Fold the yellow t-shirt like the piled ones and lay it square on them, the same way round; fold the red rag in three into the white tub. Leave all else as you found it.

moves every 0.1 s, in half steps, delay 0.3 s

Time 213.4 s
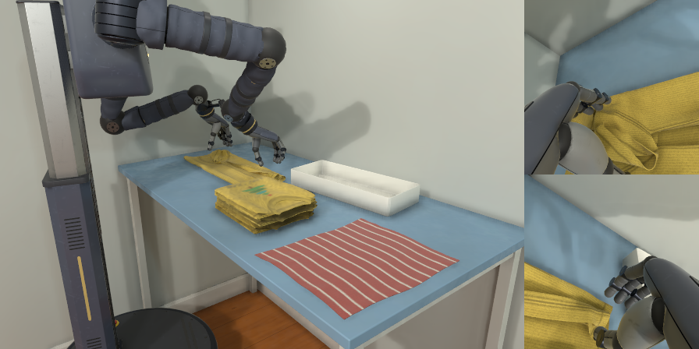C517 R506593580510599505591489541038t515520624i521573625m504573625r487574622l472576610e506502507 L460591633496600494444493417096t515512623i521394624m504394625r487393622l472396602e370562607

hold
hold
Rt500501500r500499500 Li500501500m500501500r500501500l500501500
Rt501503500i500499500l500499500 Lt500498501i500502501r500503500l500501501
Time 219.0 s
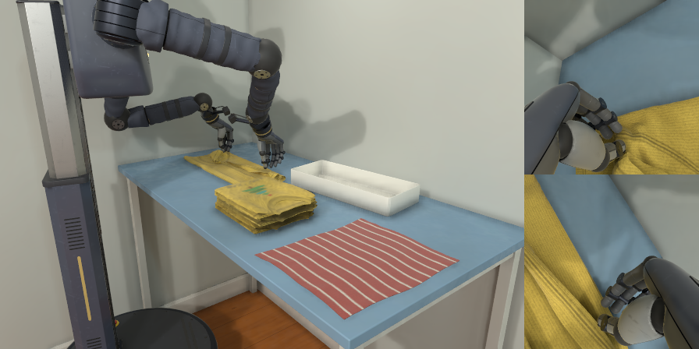C517 R505602597498600496544504590008t515536625i521558625m504559626r487559621l472561610e503508510 L463601652498600497442496419008t515465624i521442625m504442625r488441622l472439610e371560614

L500504500
hold
hold
R500500500
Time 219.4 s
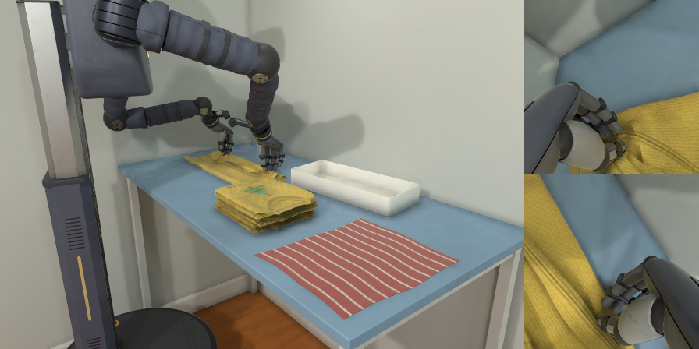C517 R505604597498600496544504590008t515536625i521558625m504559626r487559621l472561610e503510510 L463603652498600497442497419008t515465624i521442625m504442625r488441622l472439610e371560614

hold
R499502498 Lt499500500
R499506498 L500502500
R500506500
R500506500
R500506500 L500502500
R500508500
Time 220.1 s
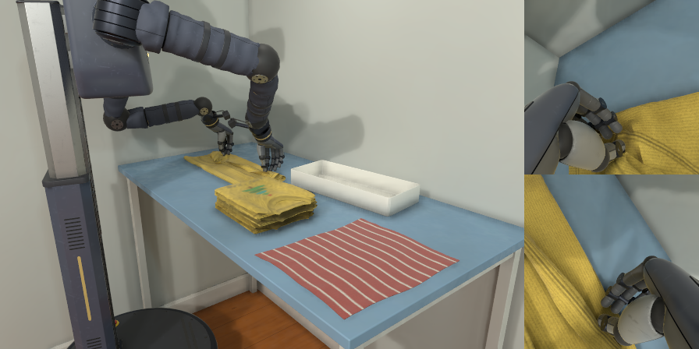C517 R505605597498600496544504590008t515536625i521558625m504559626r487559621l472561610e502511510 L463604652498600497442497419008t515465624i521442625m504442625r488441622l472439610e371560614

R500508500 L500504500
R499510498 Lt501500500
L500502500
R499508498501500502500 Lt501501500
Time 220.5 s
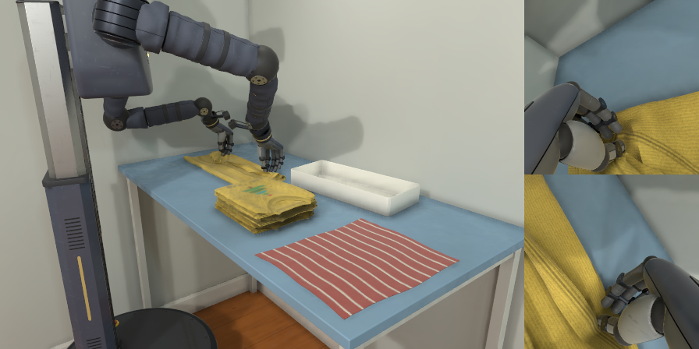C517 R505606597499600497544504590008t515536625i521558625m504558626r487559621l472561610e502512510 L463604652498600497442497419008t514464624i521442625m504442625r488441622l472439610e371560614

Rm500501500
Ri501502501
hold
Rt500497500i501505501m500503500r500503500l500502500 L500502500t500504500i500497500m500497500r500498500l500498500
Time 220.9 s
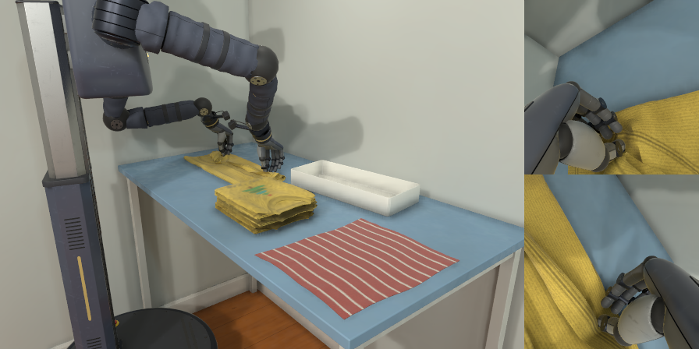C517 R505606597498600497544503590008t515535625i521557625m504558625r487559621l472561610e502512510 L463604651498600497442497419007t515464624i521442625m504442625r488441622l472439610e371560614

R498508497497500499500i500506501m500504500 L499502498
R497508495t499495499i500509501m500505500r500504500l500504500 L498502497498502501500t500507500i500495500m500495500r500496500l500496500
R496506493t499494499i500509500r500503500 L498504497t500507501
R496506493498500501500t499491500i500511501m500503500r500504500l500504500 L498502497t500509501i500495501m500495501r500495500l500495500
R496506493t500492500i500511501m500503500r500504500l500503500 L497502495t500508501
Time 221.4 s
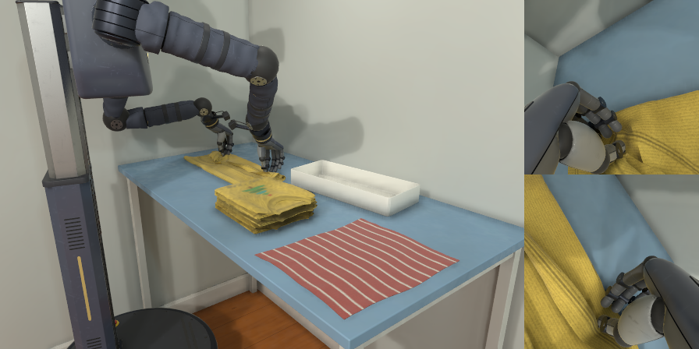C517 R505606597498600497544503590010t515534624i521558625m504560625r487561621l472563610e502512510 L463604651498600497442497419011t515466624i521440625m504440625r488440622l472437610e371560614

R496504493t500491500i500512501m500505500r500505500l500505500 L497502495t500509500i500495500m500495500r500495500l501495500
R497504492498500501500t500492500i500512501 L497504495499500503500t500508500i500497500
R499506494t500492500i500513501m500506500r500505500l500505500 L497502495t501508500i500496500m500496500r500496500l500496500
R499504494m500505500 L498502497t501507500i500496500m500497500r500496500l500497500
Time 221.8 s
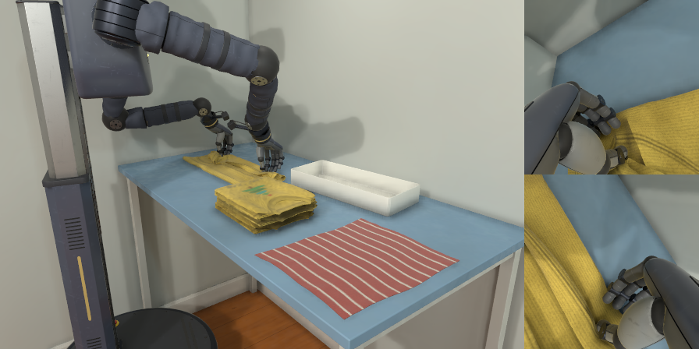C517 R504606596498600497544504590023t514527624i521565625m504565625r487565621l472567610e502512509 L462604650498600497441496419024t515473624i521435626m504435626r488435622l472432610e370560613

R497504495t501493501i500511501m500506500r500505500l500505500 L498502497t500508500i500493500m500495500r500495500l500495500
R499506494497500499500t501495501m501505500 L498502497t500506500i500496500
R499506494t501494501i501510500m501506500r500505500l500505500 L497502495498500501500t500507500i500495500m500495500r500495500l500495500
R499506494497500502500t500501500r500503500 L497504495
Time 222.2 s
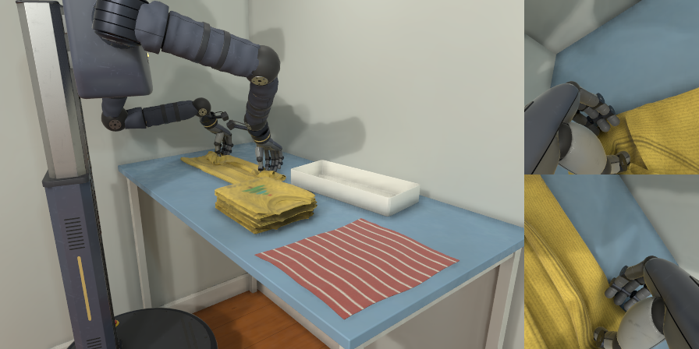C517 R503606595498600496543504590039t515519623i521574625m504572625r487571621l472573610e503512508 L461605649496600496441495419035t515480624i521431625m504430625r488430622l472428610e370560613

R499506494t500501500i501510499m500505499r500505500l500505500 L498502497t500506500i500495500m500495500r500495500l500495500
R499506494i500507500r500503500 L498502497i500497500
R496506493t500498500i500508500m500504499r500505500l500505500 L498504497t500505500i500496500m500495500r500495500l500495499
R496504493m499502500r500503500 L497502495498500501500i500497500r500497500
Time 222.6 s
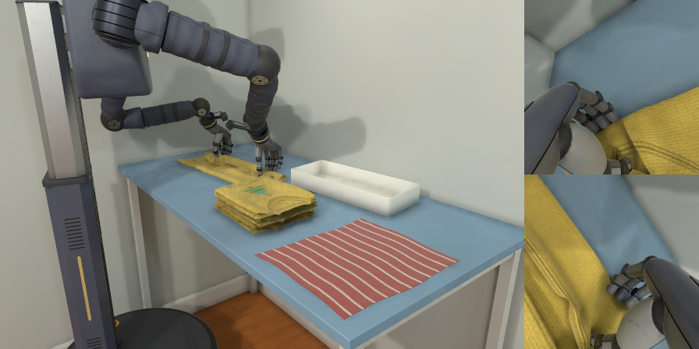C517 R503606594498600495543505590052t515513624i521580625m505580625r487576622l472578610e503511508 L460605648496600495441494419047t515487624i521424625m504425625r488424622l473422610e369560613

R499504494t500495500i500507500m499504500r500505500l500504499 L497502495t501505500i500495500m500495500r500495500l500496500
R499504494 L498502497m500497500r500497500
R499506494497500502500t500495500i501507500m500504500r500505500l501504500 L497502495t501506500i500495500m500495500r500495500l501499501
R499506494i501505500 L497502495m500497500l501498500
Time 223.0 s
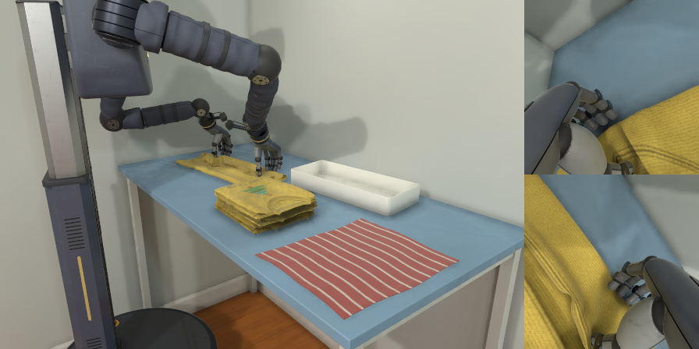C517 R502606592498600495543505590057t515514624i521586625m504585624r487581622l472584610e503511507 L460605647496600495441493419056t515491624i521420625m504419625r488419622l472417609e368560612

R499504494t500495500i501506500m500504501r500505500l501504500 L497502495498500501500t500506500i500495500m500495500r500495500
R496506493r500503500 L498502497i500497500m500497500l500498500
R497506495t500495500i500506500m500504501r500505500l500504499 L498504497t500505500i500495500m500495500r500495500l499494498
R499506494r500503500 L498504497i500497500r500497500
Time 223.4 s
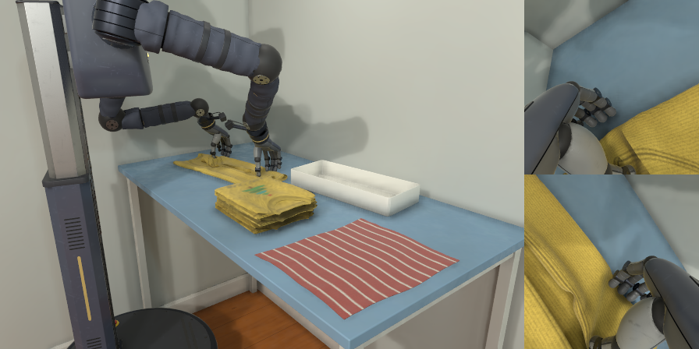C517 R502606591497600495543506590066t515509624i521590625m504589625r487586622l472589609e504511506 L459605646495600495441493419067t516496624i521415625m504414625r488414622l473414610e368560611

R497506492496500500500t500495500i500506500m500504500r500505500l499505498 L497502495t500505500i500495500m500495500r500495500l500495498
R497506492m500503500 L497502495t500503500r500497500
R497506495t500495500i500505499m500504500r500505500l500504498 L498502497498500501500t500504500i500495500m500495500r500495500l499494498
R499504494m500503500 L498502497i500497500m500497500l499495498
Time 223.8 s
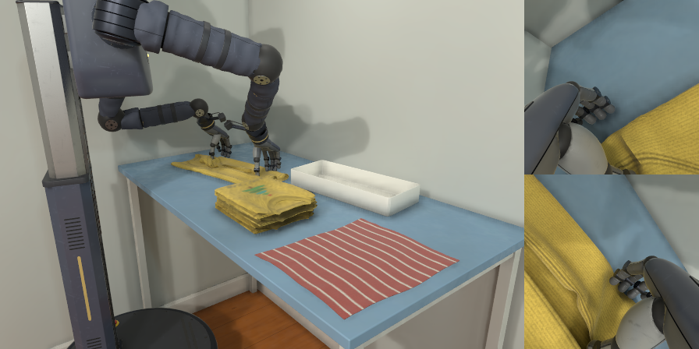C517 R501606591497600495543506590076t515504624i521595625m504594625r487591622l473592608e504511505 L458605645495600494441492419076t515501624i521409625m504409625r488409622l473410609e367560611

R497504492497502502500t500495500i501505499m500505500r500504500l500504499 L498502497t500504500i500496500m500495500r500495500l499494497
Rl500503499 L497502495t500502500i500497500
R499504494497500502500t500495500i500505500m500505500r500505500l500504498 L497502495t501503500i500495500m500494500r500496500l500495498
R497504492 L497504495498500501500t501501500i500497500
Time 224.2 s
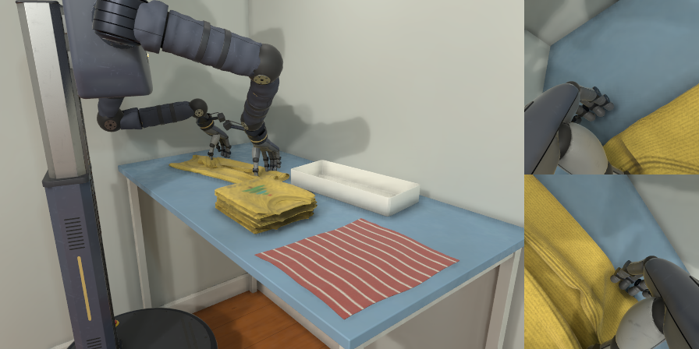C517 R501606589498600494543506590086t515498624i521600625m504599625r487596622l472596606e504511504 L458606644495600493441491420086t515505624i521404626m504404625r487404622l472405607e367560611

Rt500496499i500504499m500504500r500505500l500504498 L498504497t501503499i500496499m500493500r500495500l499494497
R499504494 L498504497t500501499
R499504494t500496499i500504498m500504501r500504500l499504498 L498504497498500501500t500503499i500497499m501493500r500496500l500495497
R499504494 L497504495i500497499m501492499r500497500
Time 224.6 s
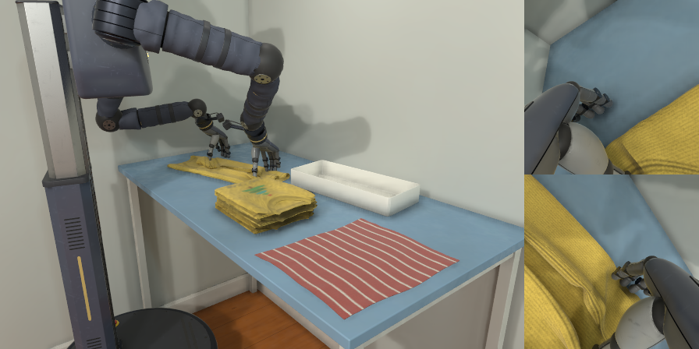C517 R500605588497600493543507590096t515493624i521605624m504605625r487601622l472600605e505510504 L457606643495600493441491419094t515508624i521399625m504399625r487399622l473402606e366560610

R497504495497500502500i500501499 L498504497t501501500m501493500
Ri500498501 L499504498t501499500m500495500
Ri500497502m500499501 Lt501498500
Rm500498501 Lt500498500m500499500
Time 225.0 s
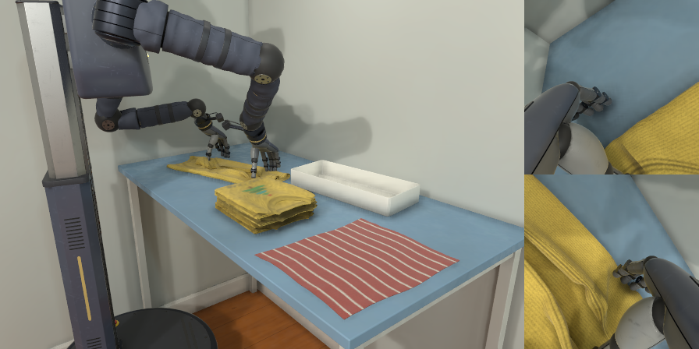C517 R500605587497600493543508590096t515488623i521609623m504609625r487606622l472604603e505510503 L456605642494600493441491419096t515510623i521395624m504394625r487394622l473399604e365560609

Ri500497501m500497501 Lt500499500
Rm500496500 Lm500501500
Ri500498501
Rm500496501 Lm499502500
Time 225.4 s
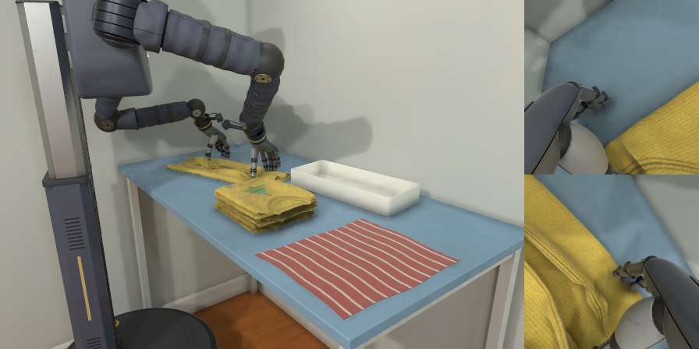C517 R499605587497600493543508590096t515488623i521607624m504610625r487607622l472604602e505510503 L456605642494600493441491419096t516508623i521394624m504390625r487393622l473398604e365560609

Rm500496501 Lm499502501
Lt499499500m499503501
Ri500499500
Lm500504501
Rm500496501
Lm500505501
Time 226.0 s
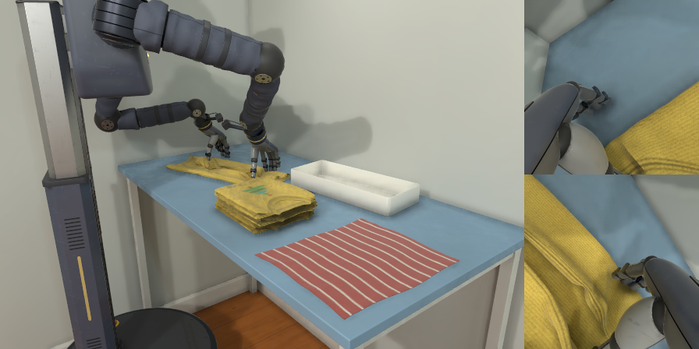C517 R500605587497600493543508590096t515488623i521605624m504607625r487607622l472604602e505510503 L456605642494600493441491420096t516508623i521394624m504391625r487393622l473398603e365560609

Ll499498499
Ri500498500 Lm500505501
Ri500497501 Lm500505501
Ri500497501
Ri500496501
Ri500495501
Ri500495501 Lt501499500
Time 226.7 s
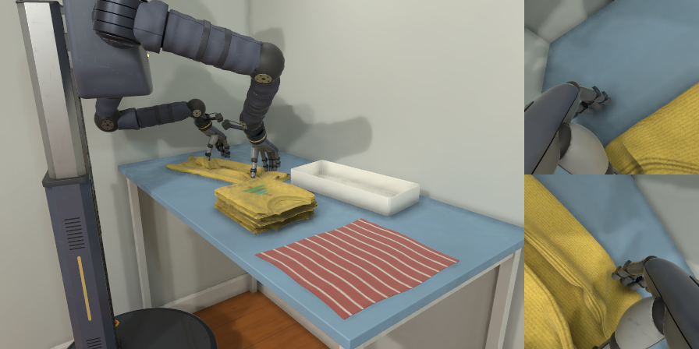C517 R500605587497600493543508590096t515488623i521604624m504606625r487607622l472604602e505510503 L456605642495600493441491420096t515508623i521394624m504393625r487393622l472396602e365560609

Ri500494502 Lm500504501
hold
Ri500494502
Ri500495501m500499500
hold
Ri500497500 Lt500500501
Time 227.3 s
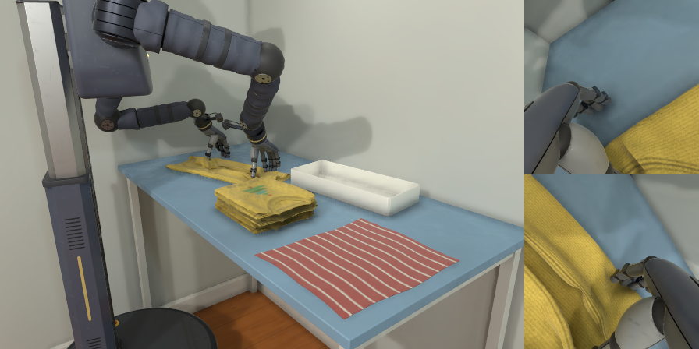C517 R500605587497600493543508590096t515488623i521599626m504605626r487607622l472604602e505510503 L456605642495600493441491420096t516507623i521394624m504394625r487393622l472396602e365560609

Rm500501500
hold
Ri499497501m500502500
Lt500501499
Ri499496501
Ri500497501 Lt499501499
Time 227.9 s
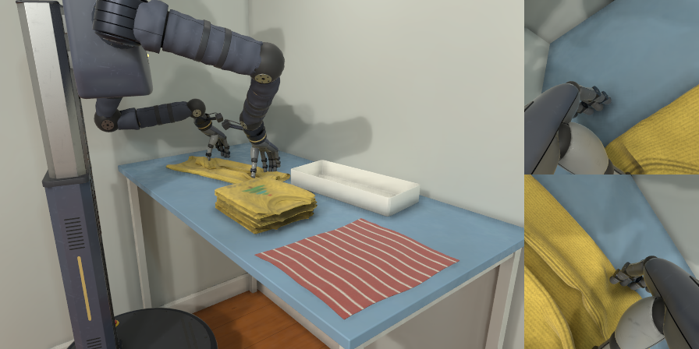C517 R500605587497600493543508590096t515488623i521597626m504605625r487607622l472604602e505510503 L456605642495600493441491420096t516507624i521394624m504394625r487393622l472396602e365560609

hold
Rm500502500 Lm500503501
Ri500498500
Ri500499500
Ri500500499
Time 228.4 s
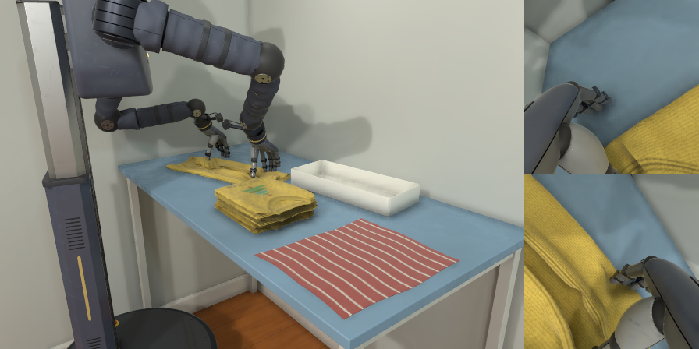C517 R499605587497600493543508590096t515488623i521597627m504606625r487607622l472604602e505510503 L456605642495600493441491420096t515508623i521394624m504394625r487393622l472396602e365560609

Lm500502501
R501506497
Ri500497501
R501504497i500495502 L500502500t501500500
R502500499e500506496 L500498500
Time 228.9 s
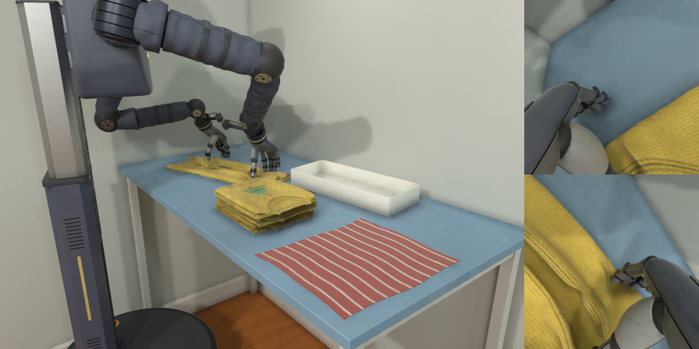C517 R499605587497600493543508590096t515488623i521598626m504607625r487607622l472604602e505510503 L456605642495600493441491419096t515508623i521394624m504394626r487393622l472396602e365560609

R502494499i500497501m500499500e500504493 L500492500498498501500
R499486498497500502500e503498493 L500482500498496501500t500503501
R499474498497498502500e506484499 L500474500498496501500t499504500m500499499
R499468498496498500500i500506498e507476500 L499468498500496500500m500498499
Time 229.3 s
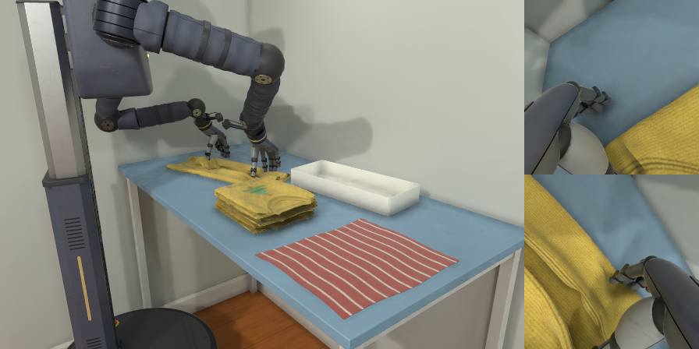C517 R500605587496600492543509590096t515488623i521596627m504607625r487607622l472604602e505511502 L456605642494600492442490419096t516508623i521394624m504395626r487393622l472396602e365560609

R499462498496498500500i500509498e509470499 L496464498500494500500
R496460498495496503500i500509498 L494462494500494500500
R495456496495496503500 L493458493500494500500
R494454494495498503500 L492456491500492500500
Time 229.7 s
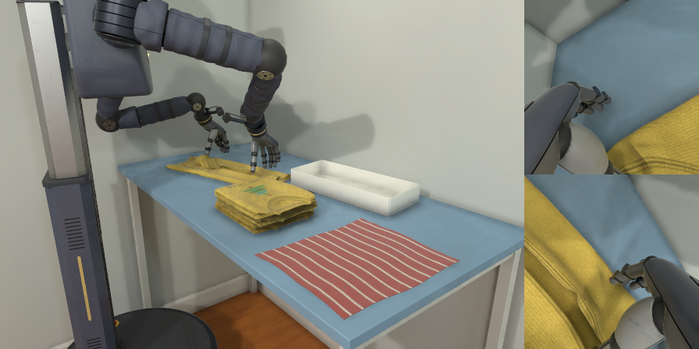C517 R499599586496599490542511590096t515488623i521598626m504606625r487607622l472604602e506508501 L456599641494599492444490418096t515512623i521394624m504395626r487393622l472396602e366560609

R495454492495498503500i500501500 L488458489500492500500
R495454492495496503500 L486460485500494500500
R492456491496496500500 L485462483500494500500
R491458489496496500500 L485464483501494502500
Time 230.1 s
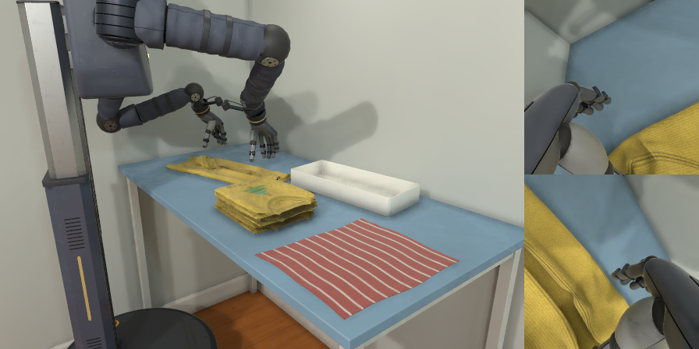C517 R498590585494599486540515590096t515488623i521604625m504606625r487607622l472604602e508500501 L454590640495600491449490415096t515512623i521394624m504394625r487393622l472396602e367560609

R491464489495498503500 L483466484501494502500
R494468490495498503500 L486470485498494501500
R492472491497498502500 L487476487498494501500
R493476493498498501500 L488480489500496500500
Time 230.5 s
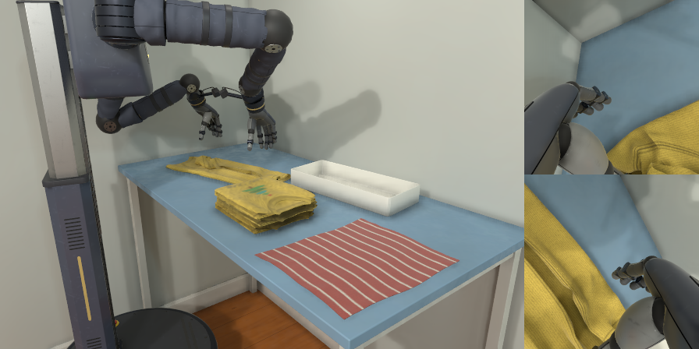C517 R497580583493598483537519591096t515488623i521606624m504606625r487607622l472604602e510492499 L451582637495600492453491412096t515512623i521394624m504394625r487393622l472396602e367561608

R494484494498498501500 L491488489
R498490497 L493492493
R499496498
hold
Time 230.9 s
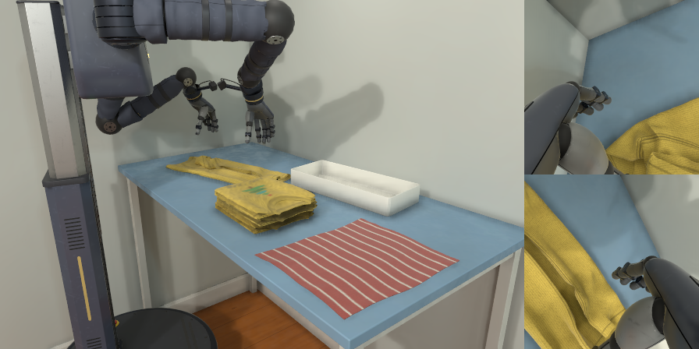C517 R495574581492598480535521591096t515488623i521606624m504606625r487607622l472604602e510488498 L448576634496600491456490411096t515512623i521394624m504394625r487393622l472396602e367561606

R500500500
hold
hold
L500500500500498500500
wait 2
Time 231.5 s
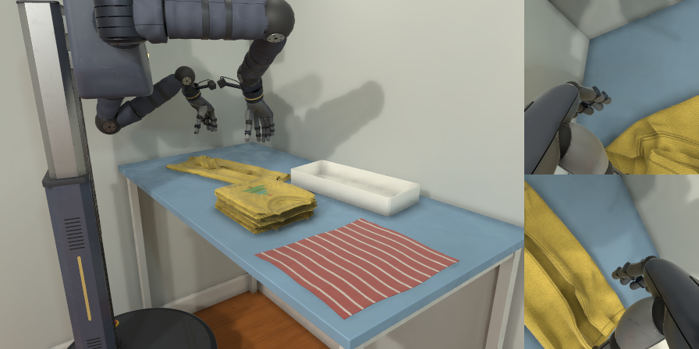C517 R495574581492598480535522591096t515488623i521606624m504606625r487607622l472604602e511486497 L447576633496600491456490411096t515512623i521394624m504394625r487393622l472396602e367561606

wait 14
L500504493500504500500
L499516479500514500500e481496484
L497530457502528499500e463494459
L493542436502538499500e448490436
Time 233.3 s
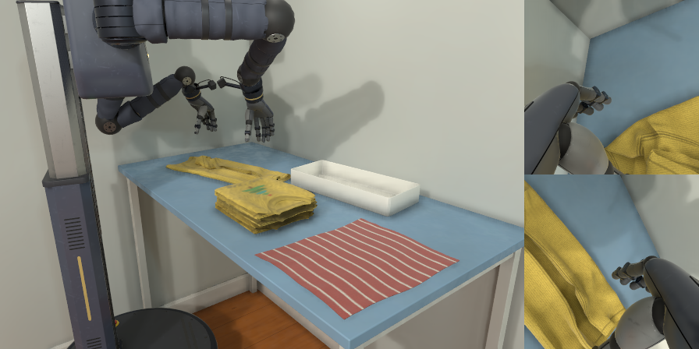C517 R495574581492598480535521591096t515488623i521606624m504606625r487607622l472604602e511486497 L447576633496600491457490410096t515512623i521394624m504394625r487393622l472396602e367561606

L489544422502544496500e439484418
L486540417505546492500e435474411
L485532420506542491500e436466413
L487522433506534491500e448464424
